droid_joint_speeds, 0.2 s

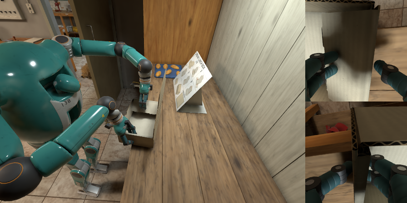R joints 65 47 -61 111 53 -86 -15, 480 -120 35, 36 3 -93, 3 100 4, 3, tips 0 -11 144, 12 10 145, -12 9 145. L joints 79 45 -65 85 86 -88 -39, 504 125 69, -2 -7 -100, 8 99 -7, 53, tips 0 35 145, 12 -34 146, -12 -36 147. Torso joints 487. Base. Camera 614 -509 599, -8 78 -62, 99 11 2

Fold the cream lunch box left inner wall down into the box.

[0.00, -0.02, -0.01, 0.00, -0.02, -0.03, 0.06, 1.00, 0.000, -0.036, 0.025, 0.000, 0.030, 0.018, 0.000, 0.040, 0.025, -0.01, -0.01, -0.02, 0.03, -0.05, 0.02, 0.03, 0.61, 0.000, -0.026, 0.000, 0.000, -0.006, 0.006, 0.000, 0.005, -0.005, 0.000, 0.000, 0.000, 0.00]
